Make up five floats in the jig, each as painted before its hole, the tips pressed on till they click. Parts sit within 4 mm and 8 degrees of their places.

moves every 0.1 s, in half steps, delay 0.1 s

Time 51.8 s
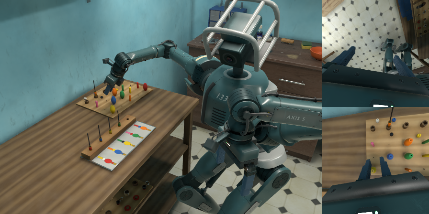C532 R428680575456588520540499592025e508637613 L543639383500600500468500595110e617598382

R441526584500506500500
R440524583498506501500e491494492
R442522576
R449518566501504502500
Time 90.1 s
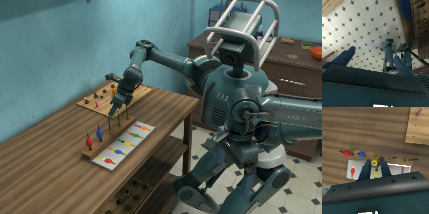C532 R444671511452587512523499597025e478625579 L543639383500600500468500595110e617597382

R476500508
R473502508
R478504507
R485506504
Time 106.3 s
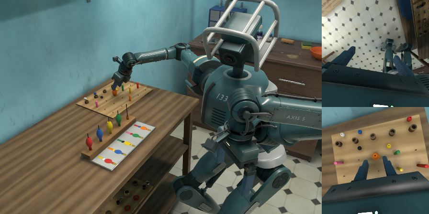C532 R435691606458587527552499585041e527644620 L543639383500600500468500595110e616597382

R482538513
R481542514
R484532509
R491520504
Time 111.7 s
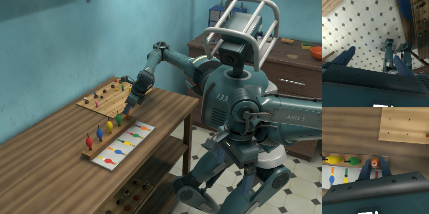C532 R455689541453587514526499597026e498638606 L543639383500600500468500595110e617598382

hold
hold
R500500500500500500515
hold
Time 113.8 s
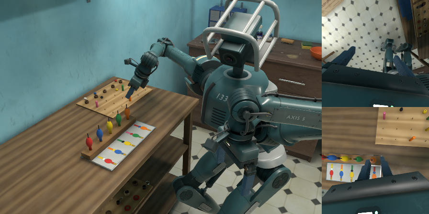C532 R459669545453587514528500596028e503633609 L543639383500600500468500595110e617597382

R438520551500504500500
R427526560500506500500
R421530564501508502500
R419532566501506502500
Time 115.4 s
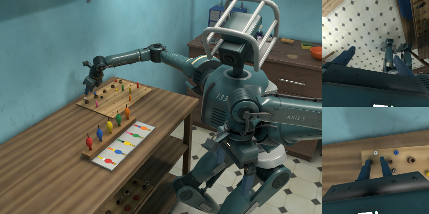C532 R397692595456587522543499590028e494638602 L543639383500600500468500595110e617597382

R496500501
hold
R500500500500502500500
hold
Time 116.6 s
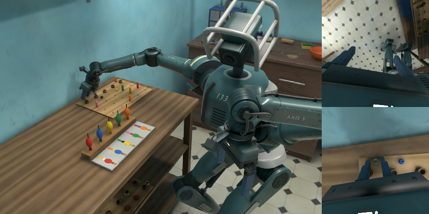C532 R390703599456587522543499590028e488642596 L543639383500600500468500595110e617597382

R497506502
hold
hold
R500500500500500500471
hold
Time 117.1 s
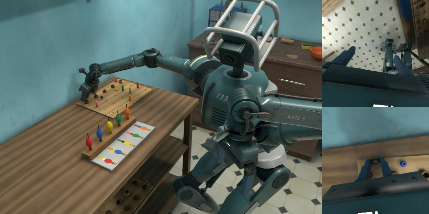C532 R390703599456587522543499590028e488643596 L543639383500600500468500595110e617597382

hold
hold
hold
hold
R500486497
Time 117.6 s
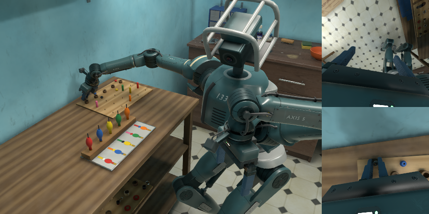C532 R390703599456587522543499590015e488643596 L543639383500600500468500595110e617597382

R501470494
R505460486500498500500
R508456477
R511460462500498500500e506478505
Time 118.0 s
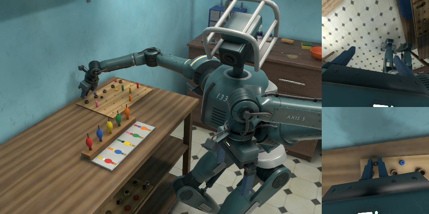C532 R390698598456587522543499590015e488641597 L543639383500600500468500595110e617597382

R514464449500498500500
R519470436500498500500
R524474425500496500500
R526474408500494500500
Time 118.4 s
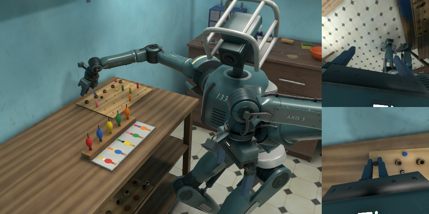C532 R393690587455587521541499591015e490637598 L543639383500600500468500595110e616597382

R529476398
R531478392500494500500
R532478393500492500500
R531478394499494498500e480482473
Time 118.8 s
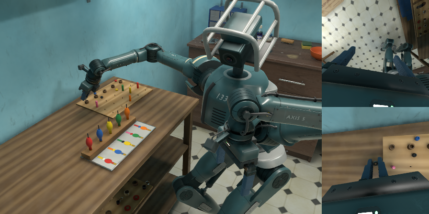C532 R401684563454587519537499593015e487635595 L543639383500600500468500595110e616597382

R531478392499494498500e472480463
R533478390500494500500e473480460
R533480390500492500500e472484456
R533480390499492498500e470480447
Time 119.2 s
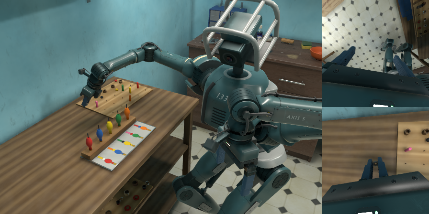C532 R407680543453587517533499594015e483631589 L543639383500600500468500595110e617597382

R531478392499494498500e471484444
R531476392500494500500e472482439
R531478392500492500500
R532480393500494500500
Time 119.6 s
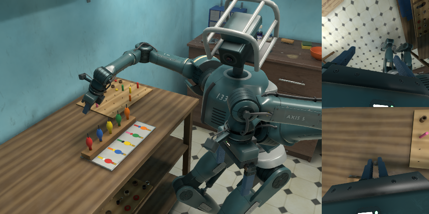C532 R414675517452587515528499596015e475627573 L543639383500600500468500595110e616597382

R531480394500494500500
R530484397
R529490406497496500500
R524500422498496501500
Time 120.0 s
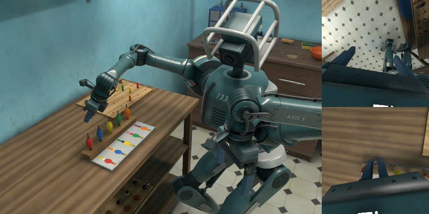C532 R420671497452587513525499597015e472624561 L543639383500600500468500595110e616597382

R517508442
R509516466500498500500
R504518482
R502514493
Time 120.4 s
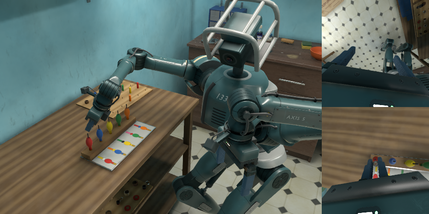C532 R424672484451587512523499597015e470625550 L543639383500600500468500595110e616597382

hold
hold
R498500501
hold
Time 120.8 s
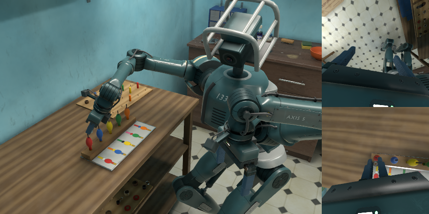C532 R425674483452587511522500597015e470626549 L543639383500600500468500595110e616597382

hold
hold
R492500503e502492499
R485500506
R482502506
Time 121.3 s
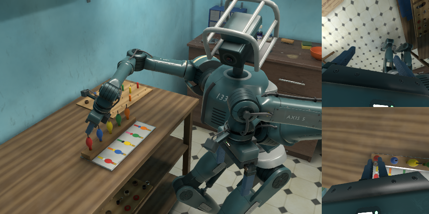C532 R423674484452587512523500597015e470625550 L543639383500600500468500595110e616598382

R484504505
R490506503
R494506502
R498510501
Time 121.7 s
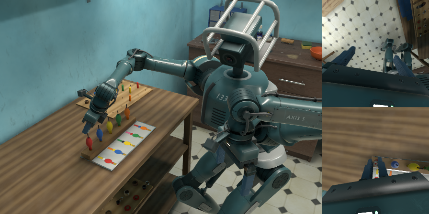C532 R421675484452587511522500597015e470625550 L543639383500600500468500595110e616598382

R500512500
R500518500
R500524500
R500526500
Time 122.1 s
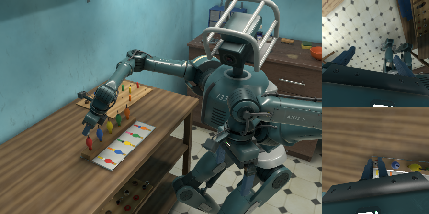C532 R420678484452587511522500597015e470627550 L543639383500600500468500595110e616598382

R500522500
R500512500
hold
hold
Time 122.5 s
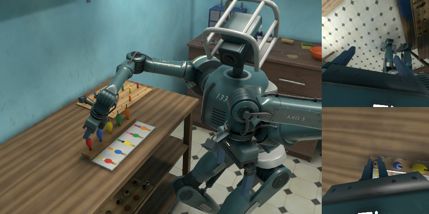C532 R420682485451587511522500597015e469629550 L543639383500600500468500595110e616598382

R500500500500500500514
hold
hold
hold
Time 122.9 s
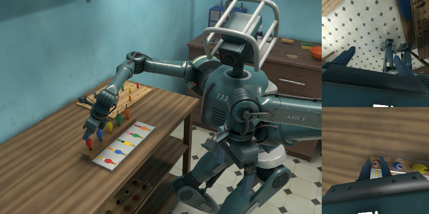C532 R420682485451587511522500597029e469629550 L543639383500600500468500595110e616598382

hold
hold
R508486497
R518472497
R524458499
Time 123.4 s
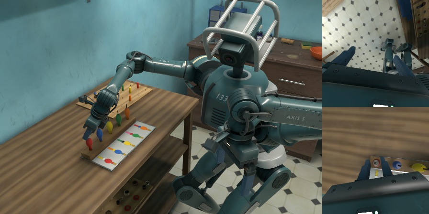C532 R422679484452587511522500597029e470627550 L543639383500600500468500595110e616598382

R525454506500502500500
R526460518
R523468530
R520478543500502500500
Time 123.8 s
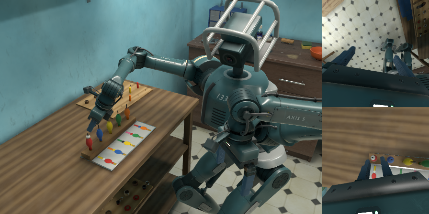C532 R427672487451587512523500597029e471624552 L543639383500600500468500595110e616598382

R515486554502504499500
R512496566502504499500
R509504578500504500500
R506512595500504500500
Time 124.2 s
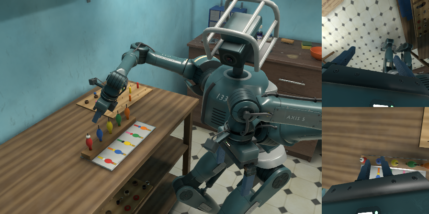C532 R430669499452587513525499597029e473623563 L543639383500600500468500595110e616598382

R505516604500504500500e534514592
R506518608502506499500e541514592
R506518608500508500500e546516585
R506520611500508500500
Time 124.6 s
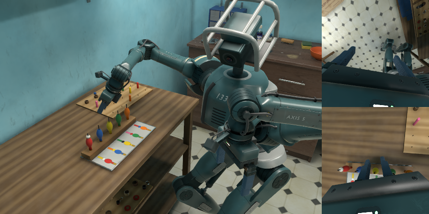C532 R431672521452587515529500596029e480626582 L543639383500600500468500595110e617597382

R504518609502506499500
R504520609502506499500
R504520609500506500500
R506518611500508500500
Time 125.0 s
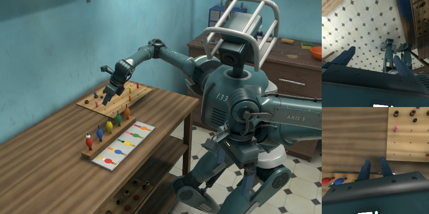C532 R433677548453587517534500594029e496633604 L543639383500600500468500595110e617597382

R506518611502508499500
R506518611502506499500
R506518611500506500500
R506518611500508500500
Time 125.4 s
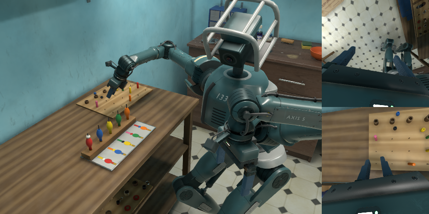C532 R434681569455587519538499593029e507638612 L543639383500600500468500595110e617597382

R506518611500508500500
R504518609500506500500
R504520609501506502500
R506520611e551520512
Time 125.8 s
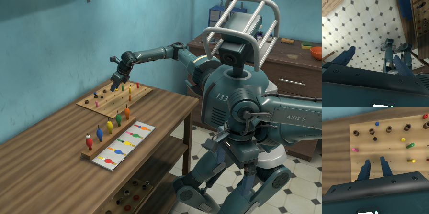C532 R435685596456587522543500590029e525643620 L543639383500600500468500595110e617597382

R506520608502504499500e544520509
R504522599500504500500e535516506
R505524586500504500500e525510504
R504524559
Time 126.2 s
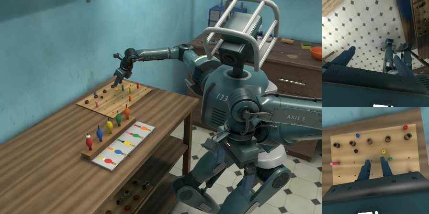C532 R436689615456587523545500589029e532646621 L543639383500600500468500595110e616597382

R501518532
R501510512
hold
hold
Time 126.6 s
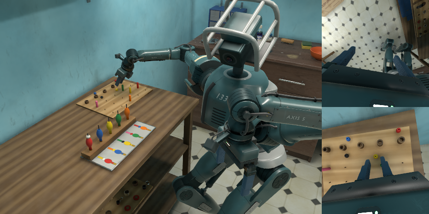C532 R436693621457587523546499589029e534647621 L543639383500600500468500595110e617597382

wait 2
R492514503
R485530506
R477544510
R476548511
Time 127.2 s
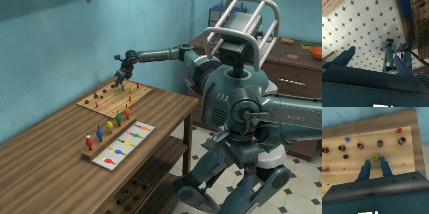C532 R435696622457587523546499589029e533647621 L543639383500600500468500595110e617597382

R482534509
R491518504
R497508502
hold
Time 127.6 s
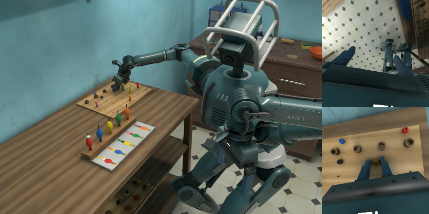C532 R431703624457587523546499589029e529645620 L543639383500600500468500595110e617597382

hold
R500500500500500500471
hold
hold
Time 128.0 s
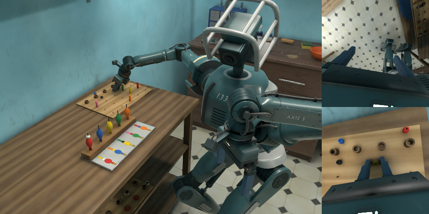C532 R431703624457587523546499589027e529645620 L543639383500600500468500595110e617597382

hold
hold
hold
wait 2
R500490497
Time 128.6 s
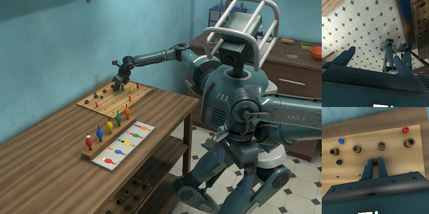C532 R431703624457587523546499589014e529645620 L543639383500600500468500595110e617597382

R500478490
R500472467
R501470442500498500500
R500468417500496500500
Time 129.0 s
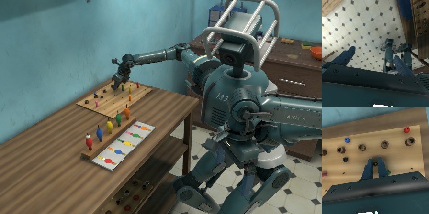C532 R431699619456587523546499589014e529645620 L543639383500600500468500595110e616597382

R502470403500496500500
R501472394500494500500
R501474394500494500500
R502476393499494498500
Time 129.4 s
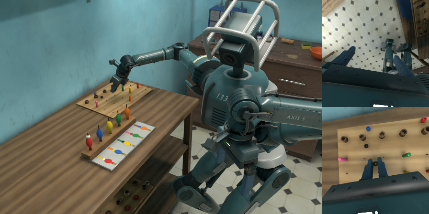C532 R431692598455587522542499591014e524644619 L543639383500600500468500595110e617597382

R502476393500494500500
R501476392500494500500
R501474392500492500500
R501474394499492498500e440476467
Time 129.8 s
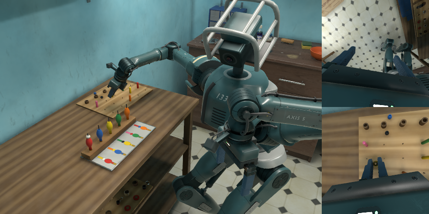C532 R432687575454587520538499592014e514641616 L543639383500600500468500595110e617597382

R501474394497492500500e438468461
R501474394500492500500
R502474393500492500500
R502474393500492500500
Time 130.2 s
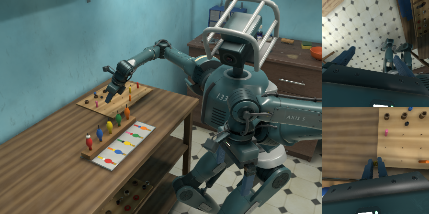C532 R432681550453587517532499595014e497633605 L543639383500600500468500595110e617597382

R502474393500492500500
R501474394500494500500
R502476396499494498500e446468425
R502476393497494500500e450466417
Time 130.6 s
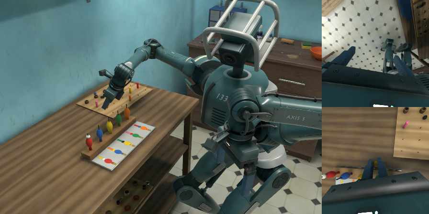C532 R432676530453587515528499596014e487629594 L543639383500600500468500595110e616597382

R502476393498494501500
R503480400498494501500
R500488410
R500498427500496500500
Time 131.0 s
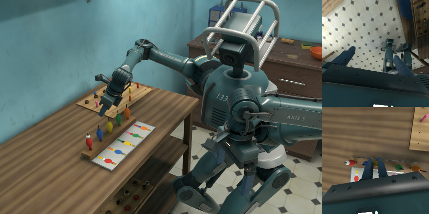C532 R433671508452587512524500597014e477623576 L543639383500600500468500595110e616597382

R501508444
R500516467
R499518486
R499512496
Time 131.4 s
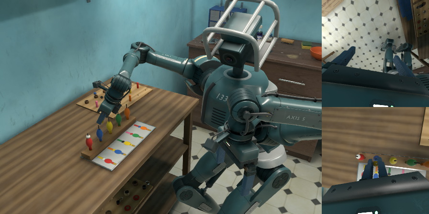C532 R433673497452587512523499597014e473623565 L543639383500600500468500595110e616597382

hold
hold
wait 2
R492500503498500497500
R485500506497500492500
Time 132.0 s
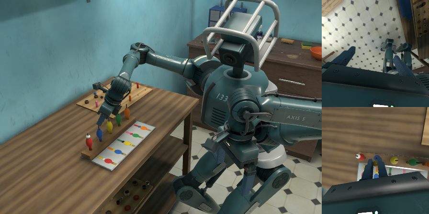C532 R433674497452587512523499597014e473624564 L543639383500600500468500595110e617597382

R482502506497500492500
R484504505496500495500
R489506506498500497500
R495506504
